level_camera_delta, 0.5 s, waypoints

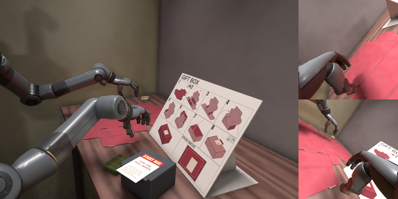R -47 361 793, 17 92 34, 44 -38 81, 57, tips 16 10 123, 27 84 124, 6 84 124, -16 84 121. L -105 347 1189, 30 93 20, -93 33 -15, 57, tips 17 -10 123, 27 -84 124, 6 -84 124, -16 -84 121. Base. Camera 429, 0 29 96, 100 -2 0

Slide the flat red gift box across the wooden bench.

R533523603504492497500t500500500i500500500m500500500r500500500 L532536571508504490500t500500500i500500500m500500500r500500500 B500500500
